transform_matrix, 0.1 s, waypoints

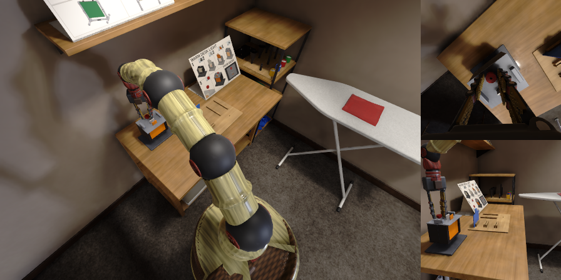R 804 -40 168, -1 0 -100, -47 -88 1, 35. Camera 37 144 945, 43 -37 -82, -65 -76 0
matrix: 0.883 -0.469 -0.007 0.804 -0.469 -0.883 -0.004 -0.040 -0.004 0.007 -1.000 0.168; gripper: 0.035

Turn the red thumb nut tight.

matrix: 0.910 -0.416 -0.007 0.803 -0.416 -0.910 -0.004 -0.039 -0.005 0.006 -1.000 0.168; gripper: 0.017
